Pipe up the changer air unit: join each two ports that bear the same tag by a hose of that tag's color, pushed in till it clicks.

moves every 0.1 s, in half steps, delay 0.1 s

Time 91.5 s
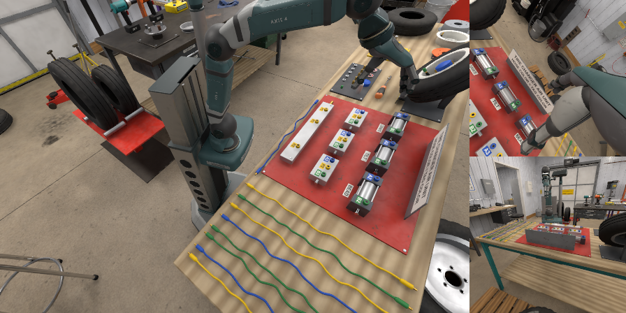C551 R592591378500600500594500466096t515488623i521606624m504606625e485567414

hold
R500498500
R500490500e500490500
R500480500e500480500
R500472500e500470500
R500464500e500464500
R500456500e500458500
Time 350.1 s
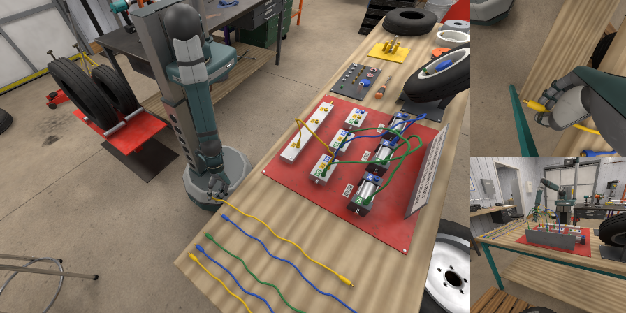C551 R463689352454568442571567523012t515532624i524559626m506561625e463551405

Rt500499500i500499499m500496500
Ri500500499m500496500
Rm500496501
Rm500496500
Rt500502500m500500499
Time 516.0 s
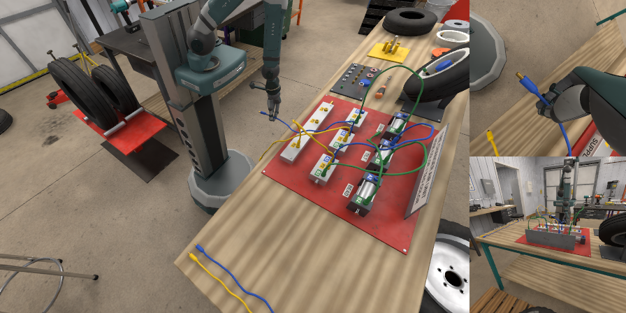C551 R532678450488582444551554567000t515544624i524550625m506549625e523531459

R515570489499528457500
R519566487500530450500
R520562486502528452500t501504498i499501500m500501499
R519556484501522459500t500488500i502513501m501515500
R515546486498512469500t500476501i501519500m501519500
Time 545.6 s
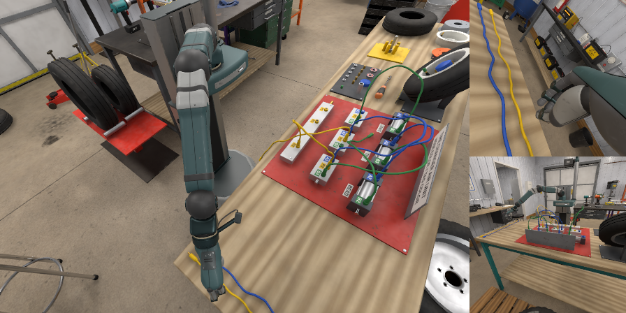C551 R478663272501599483506483402004t515537624i524556625m506557625e467574386

R510548495
R503538500
R500524500
R499514502
R487508510
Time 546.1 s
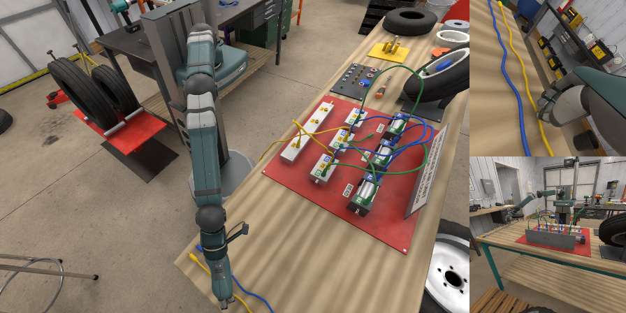C551 R481674270501599483508483402004t515537624i524556625m506557625e469588385

R472506521500504500500
R457506532500506500500
R446504541500508500500t498495501
R441504547500508500500
R438504547502508501500t497493502
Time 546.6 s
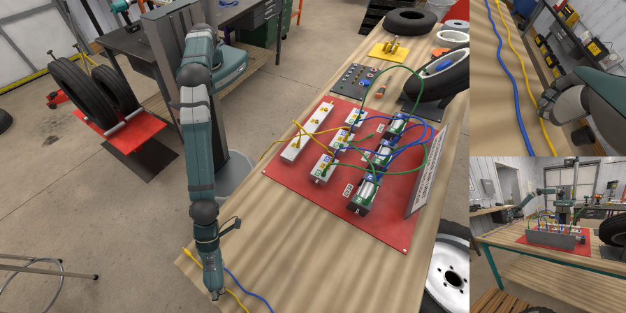C551 R474675275501598482504482402000t517541623i524556625m506557625e465579386

R440504549503508500500
R440504546503510500500t497493502
R444504544503508500500t498493502
R449506541502508501500t498493502
R461506530500506500500t498493501
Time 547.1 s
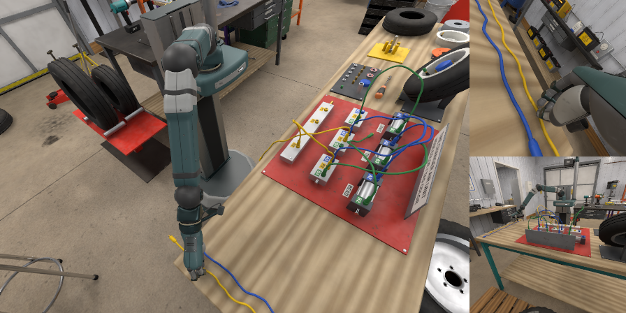C551 R459675287499598482496482402002t515539624i524556625m506557625e459567388

R471506522t498493501
R484506513503502500500
Rt498492502
Rt498493502
R497506503500500500500
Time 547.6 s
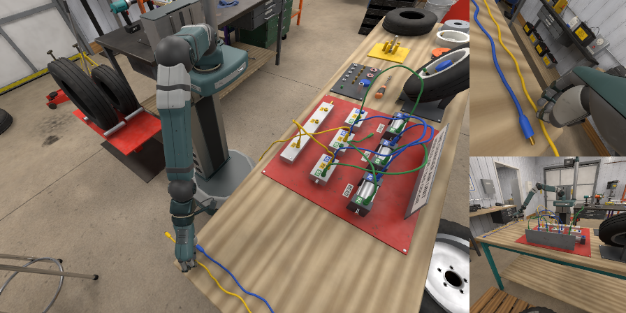C551 R453675291499598483493482402003t515538624i524556625m506557625e456563389

hold
hold
Rt498493501
R499504504t498487501i500506500m500506500
R499484504t498479500i500512500m500511500
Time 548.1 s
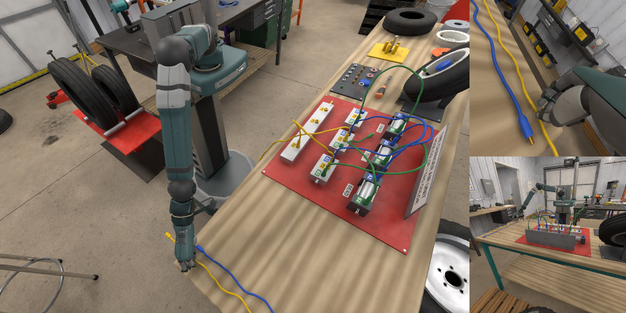C551 R453674291499598482493482402004t515537624i524556625m506557625e456563389

R499458504502498501500t499478500
R495438509504486514500t500490499
R493436518508474528500t501503500i500502500
R491456523510464535500t502508500
R488480526512460539500t501507500
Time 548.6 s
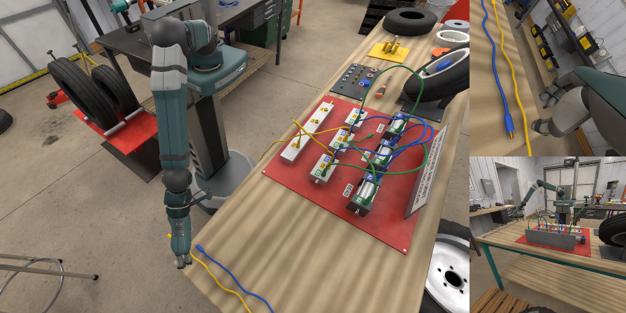C551 R451662294488598485508486401033t514520625i524568625m506567625e456554392

R485492530512456542500
R485492530512454542500
R487492531513454540500
R486494532513454540500
R484492531512454539500
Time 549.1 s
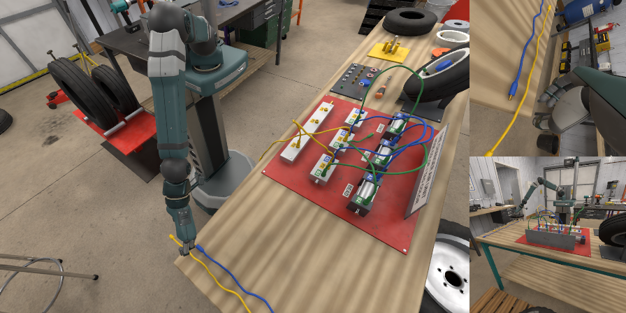C551 R447660302458589484548507412027t515525624i524568625m506568625e456547395

R484492531513454537500
R483492533513452537500
R483494533513452537500
R481494534511452536500
R480494533511452536500
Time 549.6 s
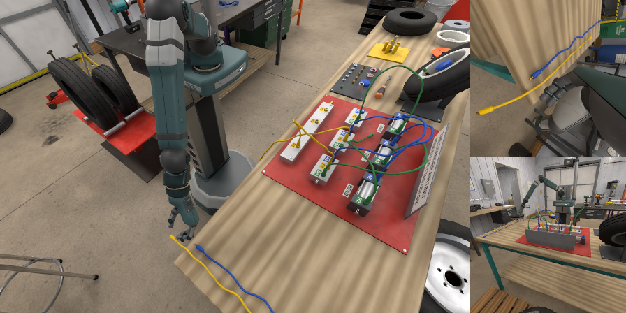C551 R442657310439574470573536442027t515525624i524568625m506568625e456541399

R479494534513450534500
R479494534513450534500
R479502534513450534500
R478516532512452532500
R484544525510462525500
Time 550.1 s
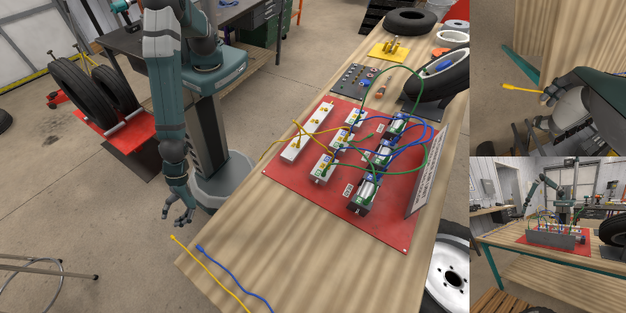C551 R437656318437558448574564482027t515525624i524568625m506568625e455536402

R489568517510472516500
R494578508506486508500
R499572502
R501554498500500500500
R501536498
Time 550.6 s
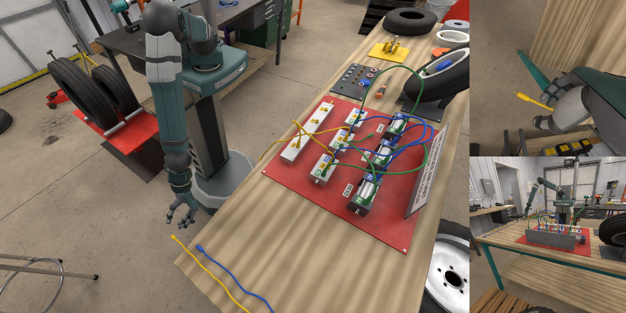C551 R435673321441555441569572498027t515525624i524568625m506568625e453546396

R501518498
hold
hold
hold
hold
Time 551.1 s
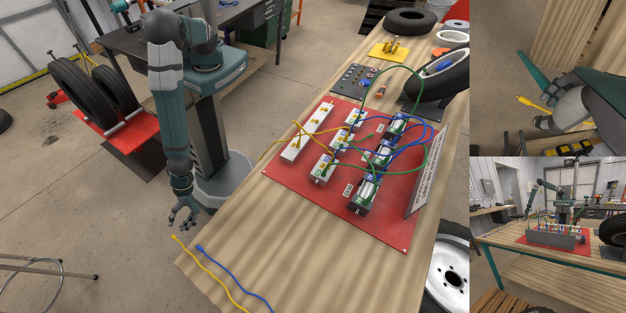C551 R435676320441555441569572498027t515525624i524568625m506568625e453550394

hold
hold
hold
hold
hold
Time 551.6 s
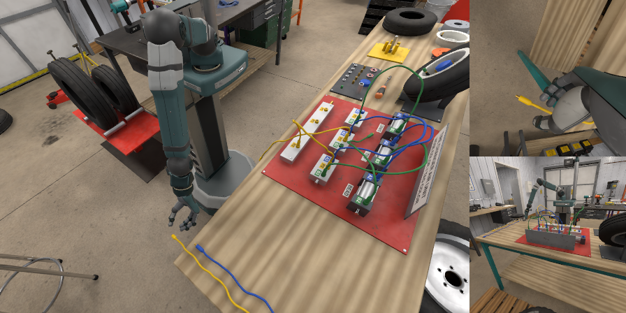C551 R435676320441555441569572498027t515525624i524568625m506568625e453550394

hold
hold
hold
hold
hold
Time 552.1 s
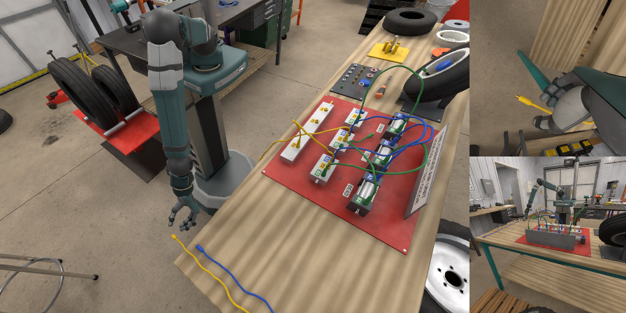C551 R435676320441555441569572498027t515525624i524568625m506568625e453550394

R498512499503500500500
R496526499504502498500
R493540496504504498500
R491548495507504498500
R491544489
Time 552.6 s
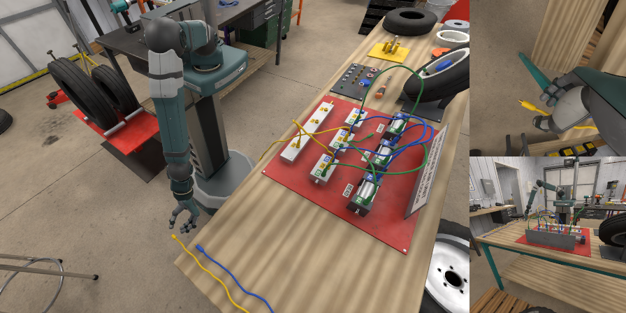C551 R434683320440557443570572498027t515525624i524568625m506568625e452554392

R490536484504502498500
R490522478501502498500
R490514478500502500500
R494506482500502500500
R496504489
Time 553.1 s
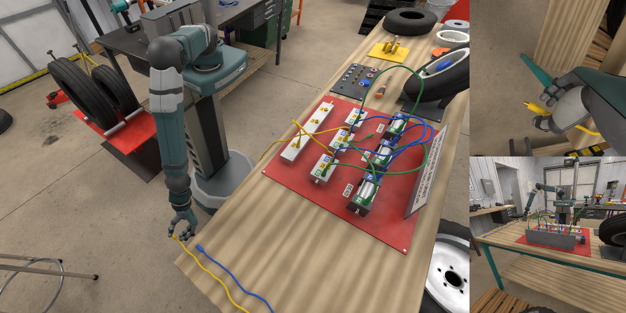C551 R431690315440559446570571499027t515525624i524568625m506568625e451563389

hold
hold
R500500500t500505500i500495500m500496500
hold
Rt500505500i500495500m500496500
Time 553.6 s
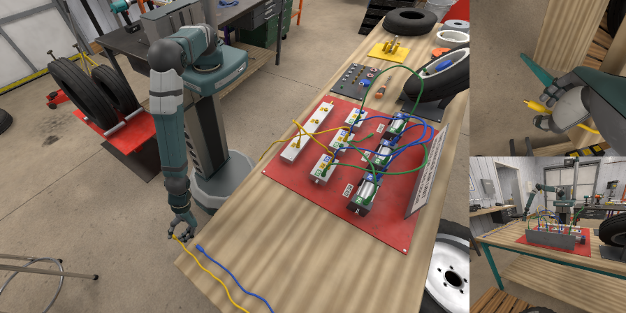C551 R431690314440559447570571499023t515527624i524566626m506566625e451565389

Rt500505500i500495500m500496500
Rt500504500i500495500m500496500
Rt500505500i500494500m500496500
Rt500505500i500494500m500496500
Rt500503500i500496500m500496500
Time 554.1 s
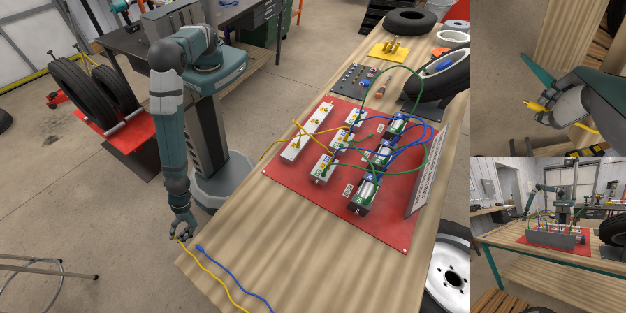C551 R431690314440559447570571499010t515534625i524558626m506560625e451565389

Rt500500499i499500499m500496500
Ri499500499m500495500
Rm500495500
Rm500495500
Rm500495500
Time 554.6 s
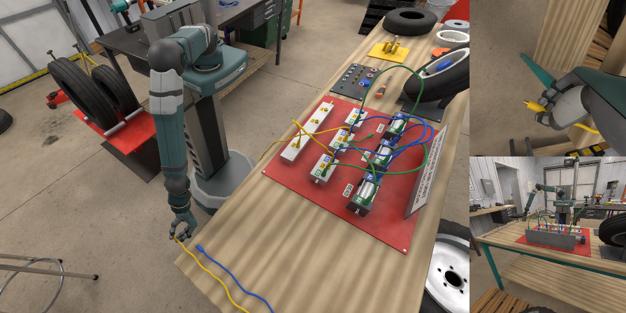C551 R431690314440559447570571499008t515533624i524558626m506554625e451565389

Rt501502500i500499500m500499500
Rt501507499i500496499m500497498
Rt501509498
Rt501509498i499496499m499496498
Rt501511497i499495498m499495497
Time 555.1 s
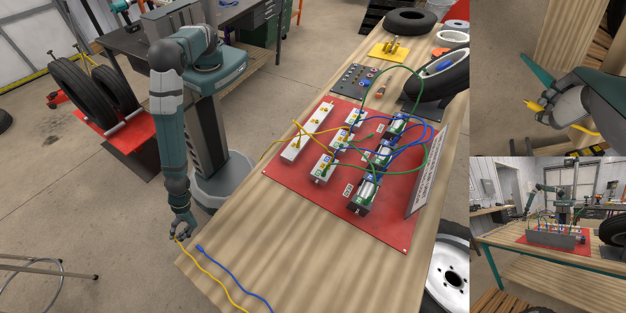C551 R431690314440559447570571499006t515534624i524557625m507553626e451565389

Rt501512496i499494498m499494497
Ri499494498
hold
hold
hold
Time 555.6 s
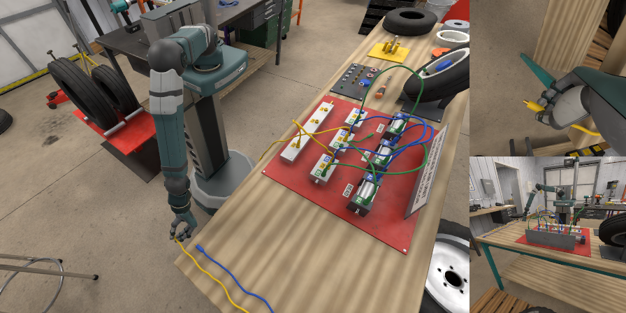C551 R431690314440559447570571499005t515534624i524556625m506552625e451565389

R500476500t502517495i498492497m499492496
R499446502t502518494i498491497m499491496
R497416503t502519494
R495400503m500490495
R495392503500502500500t503520493i498490497
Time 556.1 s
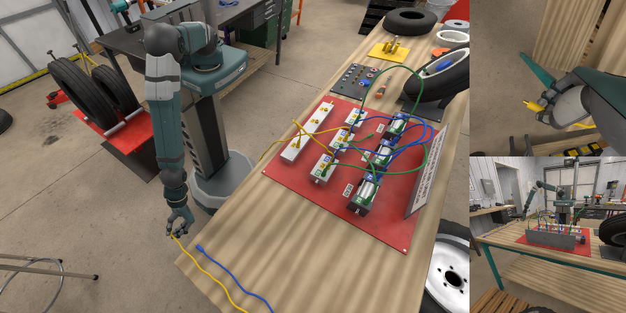C551 R431677315439559446570571499004t514535624i524556625m506552626e451556392

R495392503501504498500t503523491i497489496m499488494
R495390506500506497500t503526490i497487495m497487493
R495390509501510496500t503528489m497486493
R497390513501514493500
R498392514501520490500
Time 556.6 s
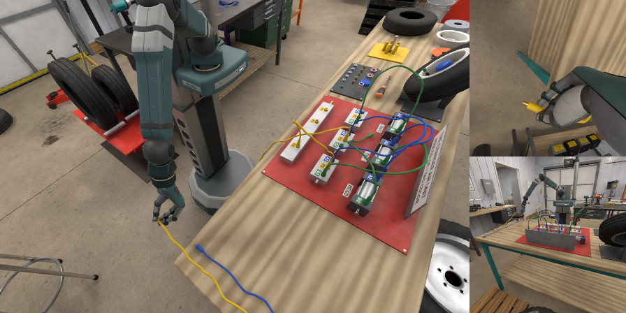C551 R430649316438560450572569495003t513535624i524554625m503552626e452536403

R501392517500526487500i497488495
R502392520502530486500i497488495
R503392524500536484500
R502392528500540482500
R504394529501544480500
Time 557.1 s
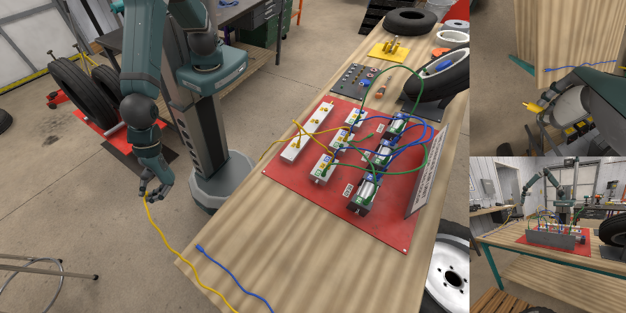C551 R431620322435568467576560475003t513535625i524554625m503551626e454521417

R504394529501546480500
R504396529501548480500
R502396531501550480500
R502394531501550480500
R502394531501550480500
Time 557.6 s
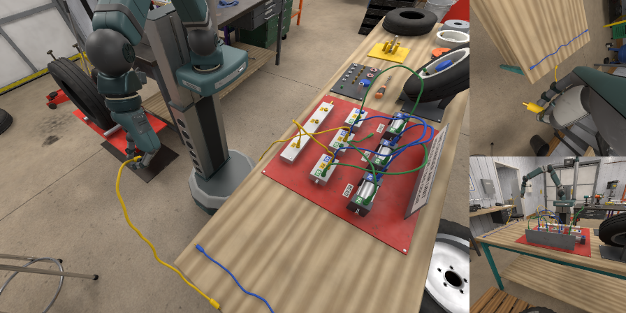C551 R432593332441580495568547444003t513535625i524554625m503551626e455512430

R501396530501550480500
R501398530500548482500
R499404528501546483500
R499414526502542486500
R499436520501532490500
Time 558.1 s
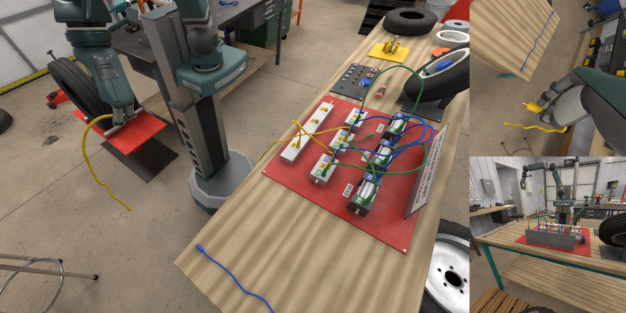C551 R433566341458589518545537419003t513535624i524554625m503551626e456508439

R500458513501520493500
R499478507501510496500
hold
hold
R499500502500500500500t504521492i498491496m503489494
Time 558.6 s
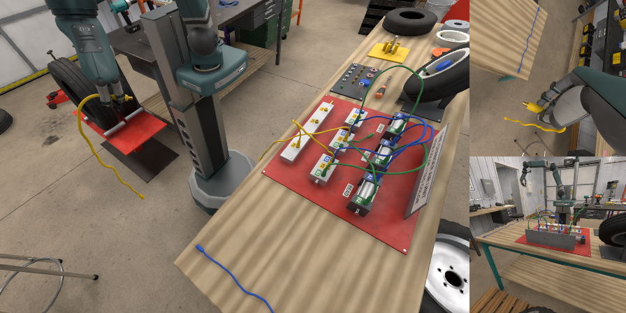C551 R434559343465591524535536414003t513535624i524554625m503551626e456507441

Rt504514496i499494498m503492496
R500500500
Rt502516495i498493497m498491495
Rt502519494i497491497m498489495
Rt503522492i497490496m499488493
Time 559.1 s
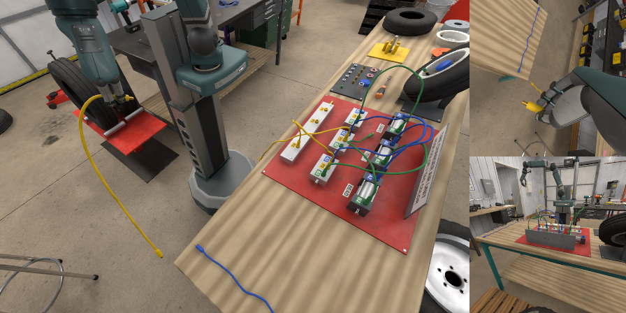C551 R434559343465591524535536414004t514534625i524555625m506552627e456507441

hold
hold
Rm497488494
hold
hold
